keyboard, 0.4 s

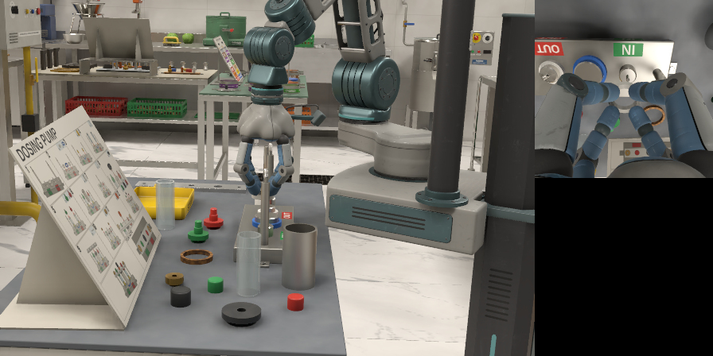R 2 336 1314, -1 100 1, -73 0 -69, 23, tips 0 -20 155, 21 0 155, 0 22 155, -21 0 155. Base. Camera 463, 1 24 97, 100 -3 0

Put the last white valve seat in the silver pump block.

> d5 f39 s3 x15
